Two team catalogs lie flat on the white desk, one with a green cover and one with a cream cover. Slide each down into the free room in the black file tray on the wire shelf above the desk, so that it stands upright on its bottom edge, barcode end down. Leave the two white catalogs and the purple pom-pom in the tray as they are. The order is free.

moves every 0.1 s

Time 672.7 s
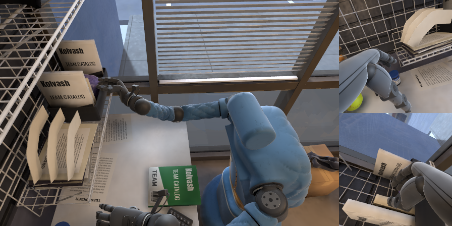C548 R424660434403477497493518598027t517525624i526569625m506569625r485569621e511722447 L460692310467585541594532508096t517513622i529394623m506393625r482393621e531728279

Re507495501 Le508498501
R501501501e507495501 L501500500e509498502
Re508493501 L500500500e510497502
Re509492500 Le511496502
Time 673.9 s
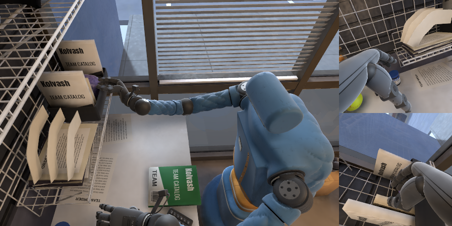C548 R424660434403477497492518598027t517525624i526569625m506569625r485569621e524709448 L460692310467585541594533508096t517513622i529394623m506393625r482393621e547719281

R502499501e510485499 Le512489504
R502498501e510484498 Le512489504
Re509483498 Le511488504
Re509484498 L501498500e511488504
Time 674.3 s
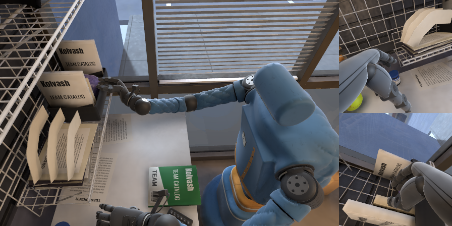C548 R424659434403477497493518598027t517525624i526569625m506569625r485569621e528702448 L460692310467585541594532508096t517513622i529394623m506393625r482393621e552714282

Re508484498 Le510488504
Re506486497 Le508490503
R502498501e505489497 L502498501e506492503
Re504491498 Le504494503
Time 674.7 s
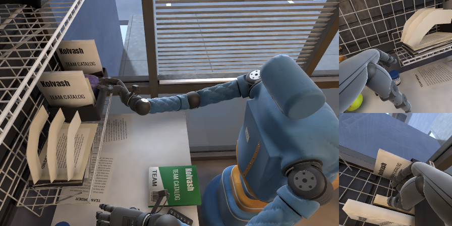C548 R424660434403477497493518598027t517525624i526569625m506569625r485569621e532697448 L460692310467585541594532508096t517513622i529394623m506393625r482393621e557710283

hold
R502497501e501494498 Le501496502
Re501494498
hold
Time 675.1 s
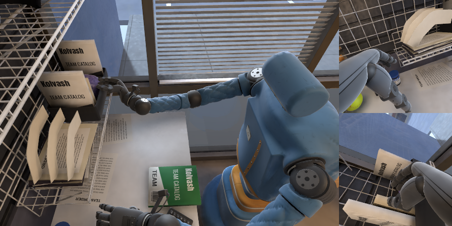C548 R424659434403477497493518598027t517525624i526569625m506569625r485569621e532695448 L460691310467585541594533508096t517513622i529394623m506393625r482393621e558708284

hold
hold
R501498501
hold
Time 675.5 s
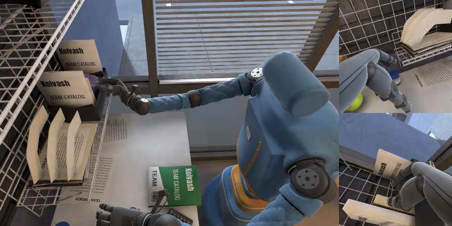C548 R424660434403477497493518598027t517525624i526569625m506569625r485569621e532695448 L460692310467585541594532508096t517513622i529394623m506393625r482393621e558708284

R505498513498496500500t500495500i500505500m500505500r500505500 L504508506499502501500
R511498534494489499500t500489500i501510500m500511500r499511500 L507528515496505502500
R516503547492484499500t500488500i501511500m500511500r499511500 L510543523494507503500
R518509545491483502500e525523554 L511546526494507503500
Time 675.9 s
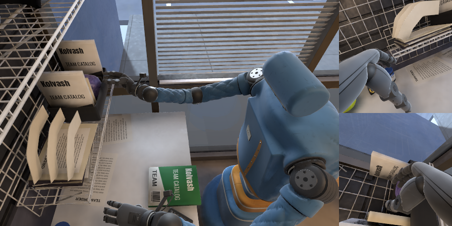C548 R429661448404477482476527593048t517515624i526579625m506579625r485579621e537702461 L463706317468587538593536499096t517513622i529394623m506393625r482393621e563715285

R519518535492484506500m500503500r500503500 L511546525494507502500
R521527525493485509500 L511547523494508502500
R526535516494487512500 L510547523494509501500
R532538508496489514500 L509547523494509501500
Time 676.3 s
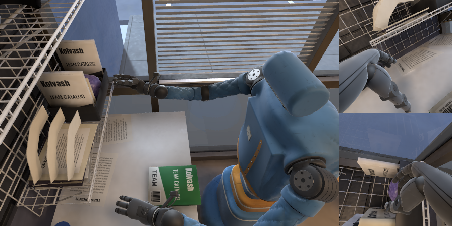C548 R439674457415461465453530583052t517512624i527581625m506581625r484581621e553714479 L467727327470589533592537483096t517513622i529394623m506393625r482393621e571724288

R528530503497493512500 L507536517495507500500
R515513500499497506500 L504516508
R504501499500499502500
hold
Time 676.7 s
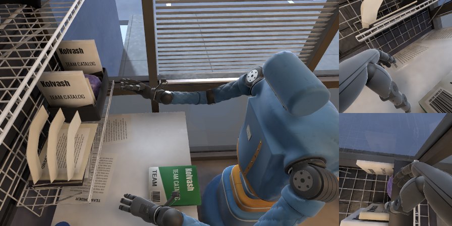C548 R445680457420453462446528580052t517512624i527581625m506581625r484581621e562722480 L468734330472591532591536478096t517513622i529394623m506393625r482393621e573726289

hold
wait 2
R500497499 L501497498
hold
hold
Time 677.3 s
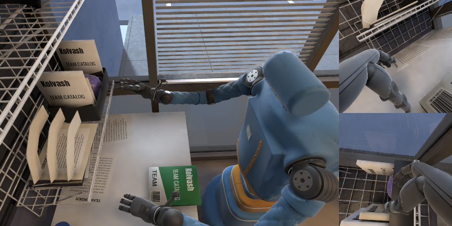C548 R444679457420453462446528580052t517512624i527581625m506581625r484581621e562722480 L468734330472591532591536478096t517513622i529394623m506393625r482393621e573726289

L501498500
hold
R503498501500500501500
R509498506500499505500 L500500501497500499500
R516498512500498509500 L500503502494500498500
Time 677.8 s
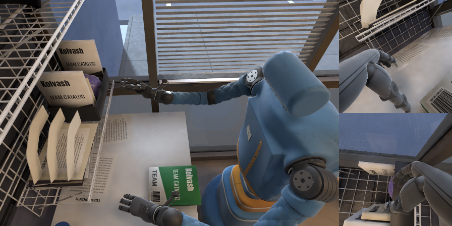C548 R447679459423450461444525579052t517512624i527581625m506581625r484581621e564723480 L468734330473592529591534477096t517513622i529394623m506393625r482393621e573725289

R520497514500499510500 L500514504493500497500
R522496512500500510500 L500526504494500498500
R522497509501501509500 L500526506494500498500
R523497507502502509500 L501520508495499498500
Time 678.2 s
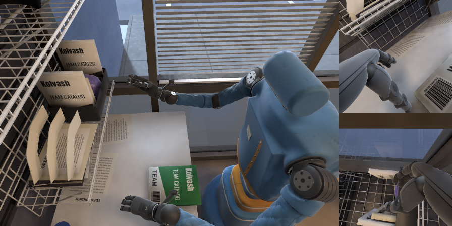C548 R456678464430440461441516580052t517512624i527581625m506581625r484581621e572730478 L467745332477595520592528474096t517513622i529394623m506393625r482393621e572726292

R525497505502504509500 L500510514496499498500
R526498503501506508500 L499505521496499498500
R526499501502508508500 L497500523497499498500
R527499499503509509500 L496499524497499498500
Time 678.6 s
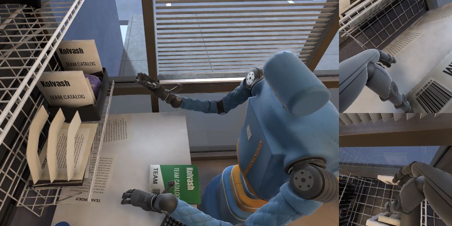C548 R467678466434433465449506586052t517512624i527581625m506581625r484581621e579736472 L466747340480597515594524475096t516513622i529394623m506393625r482393621e569727298

R529500496504509509500 L497499523
R531502494505509510500 L498499523499499499500t501500500
R532504492507510510500 L499499522499498499500
R532505490508510510500 L500498523e492498512
